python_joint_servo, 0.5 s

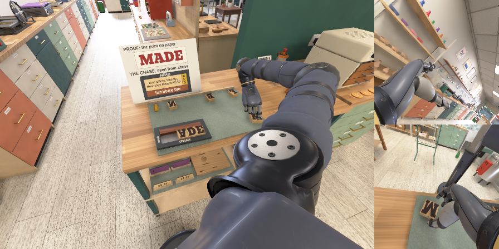R joints 65 93 -85 66 98 -113 -150, 198 -682 60, -26 -22 -94, -63 78 0, 41, tips 15 8 124, 15 85 125, 6 43 74, -10 40 66, -21 39 59. L joints 8 29 -10 138 -33 -50 127, 532 252 321, 90 -41 13, -35 -88 -33, 96, tips 15 12 123, 21 -106 124, 4 -106 125, -13 -107 122, -28 -104 102. Torso joints 690. Base. Head -49 47. Camera 102 -61 541, 45 -52 -73, -76 -65 0
right.servo_j([1.136, 1.620, -1.488, 1.158, 1.719, -1.978, -2.622])
right.gripper.move(0.041)
right.move_thumb(0.015, 0.008, 0.124)
right.move_index(0.015, 0.085, 0.125)
right.move_middle(0.006, 0.043, 0.074)
right.move_ring(-0.010, 0.040, 0.066)
right.move_little(-0.021, 0.039, 0.059)
left.servo_j([0.144, 0.510, -0.171, 2.408, -0.577, -0.872, 2.220])
left.gripper.move(0.096)
left.move_thumb(0.015, 0.012, 0.123)
left.move_index(0.021, -0.106, 0.124)
left.move_middle(0.004, -0.106, 0.125)
left.move_ring(-0.013, -0.107, 0.122)
left.move_little(-0.028, -0.104, 0.102)
torso.move(0.690)
base.move(0.000, 0.000, 0.000)
head.move(-0.858, 0.819)

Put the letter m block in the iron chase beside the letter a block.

right.servo_j([1.079, 1.524, -1.521, 1.134, 1.596, -2.010, -2.471])
right.move_little(-0.021, 0.039, 0.060)
left.servo_j([0.143, 0.510, -0.171, 2.409, -0.577, -0.872, 2.220])
head.move(-0.855, 0.819)
